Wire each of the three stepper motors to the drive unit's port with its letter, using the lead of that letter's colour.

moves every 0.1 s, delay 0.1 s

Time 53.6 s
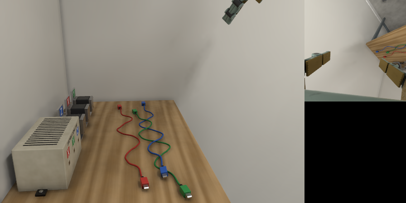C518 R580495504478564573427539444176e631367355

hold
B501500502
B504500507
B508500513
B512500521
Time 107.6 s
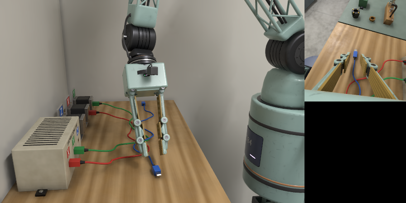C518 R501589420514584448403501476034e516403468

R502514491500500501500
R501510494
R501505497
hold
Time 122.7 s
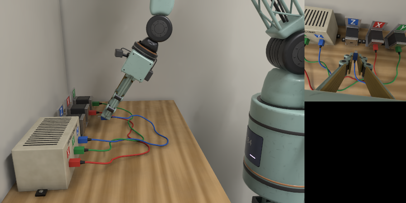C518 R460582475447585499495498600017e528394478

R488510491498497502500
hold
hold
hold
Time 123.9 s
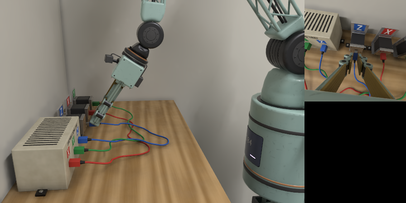C518 R451585471446584495491500600017e521399476

R491500499
R490500499
R488500499
R488500499
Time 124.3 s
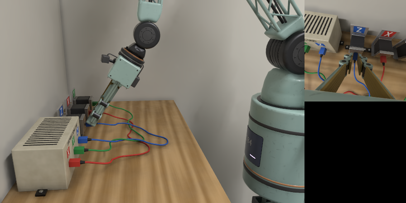C518 R449585471446584495492500600017e521399476

R489500499
R492500499
hold
hold
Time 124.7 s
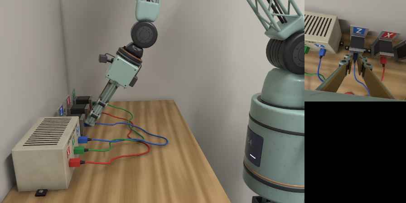C518 R447585471446584495491500600017e521399476

R495500499
R498500500
R501500500
R502500500
hold
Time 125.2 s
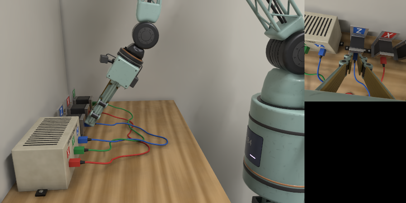C518 R448585471445583495491500600017e520400476

R502499500
hold
hold
R500500500
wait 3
R500500500500500500518
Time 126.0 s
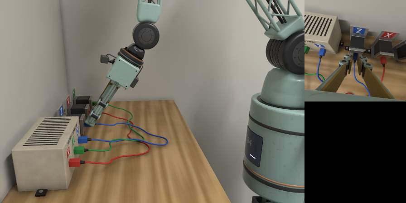C518 R448585471445583495491500600017e520400476

hold
hold
hold
hold
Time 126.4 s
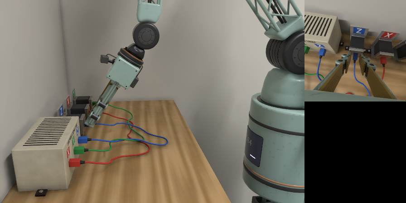C518 R448585471445583495491500600035e520400476

hold
R504494500500500500538
R513481501
R522467502
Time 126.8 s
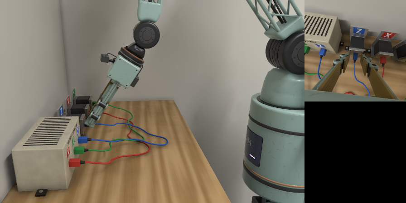C518 R449584471445583495491500600051e521399476

R527459503
R528456503
R528454503
R526457502
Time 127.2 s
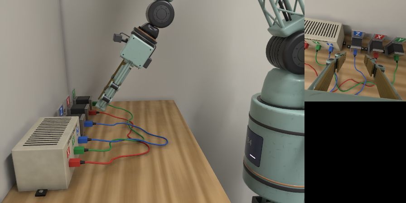C518 R460566472444583495492500600073e541386478

R521465502
R515476501
R507489501
hold
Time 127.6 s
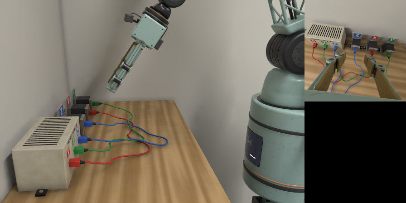C518 R468553473444583495492500600073e563376479

hold
hold
hold
hold
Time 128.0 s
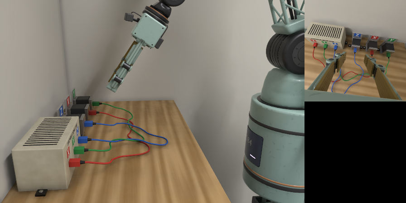C518 R468553473445583495491500600073e564375479

hold
hold
hold
hold
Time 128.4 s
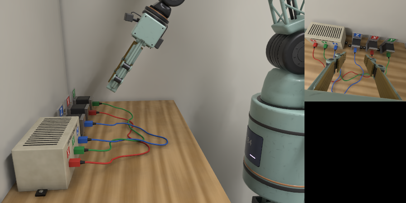C518 R468553473445583495491500600073e564375479

hold
hold
hold
hold
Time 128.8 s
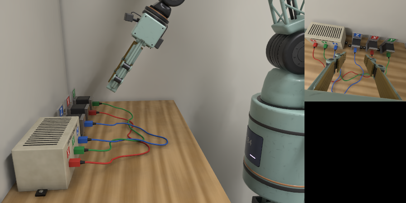C518 R468553473445583495491500600073e564375479

done
